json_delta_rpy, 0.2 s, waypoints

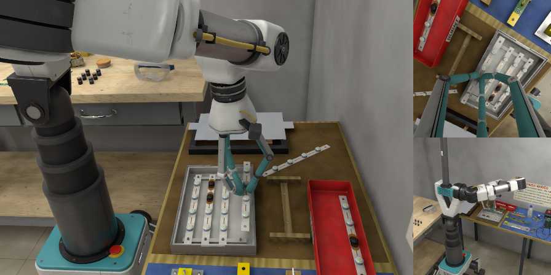R 465 -197 758, 8 0 -100, -100 2 -8, 4, tips 0 -14 199, 5 2 199, -5 2 199. Camera 483 -774 1234, -12 84 -52, 99 9 -7

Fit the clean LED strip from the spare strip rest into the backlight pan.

{"arm": {"position": {"x": -8.6, "y": 0.1, "z": -17.2}, "rotation": {"roll": 0.0, "pitch": 0.0, "yaw": 1.1}, "grip": 0.00, "thumb": {"thumb_x": 0.0, "thumb_y": 2.8, "thumb_z": -1.4}, "index": {"index_x": -3.9, "index_y": -1.7, "index_z": -1.5}, "middle": {"middle_x": 4.4, "middle_y": -2.7, "middle_z": -1.8}}}
